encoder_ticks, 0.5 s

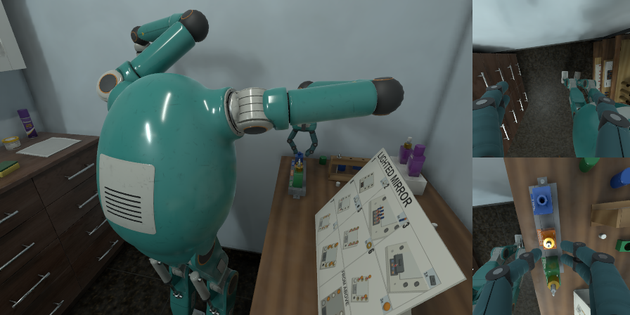R joints 68 90 -58 126 92 -82 136, 368 -318 128, 0 0 -100, 12 -99 0, 28, tips 0 -23 146, 12 22 147, -12 22 146. L joints 154 -9 114 132 -127 -82 7, 283 330 319, 0 0 -100, 0 -100 0, 126, tips 0 75 145, 12 -74 147, -12 -74 147. Torso joints 467. Base. Camera -564 -470 559, 81 38 -45, 42 -91 -3
2820,3072,1394,3477,3095,1116,3598,28,0,-23,146,12,22,147,-12,22,146,3801,1942,3350,3548,607,1116,2127,126,0,75,145,12,-74,147,-12,-74,147,467,0,0,2048

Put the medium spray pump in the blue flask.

2846,3119,1418,3302,3115,1037,3394,26,0,-23,146,12,21,146,-12,21,146,3801,1942,3350,3548,607,1116,2127,126,0,75,145,12,-74,147,-12,-74,147,466,0,0,2048
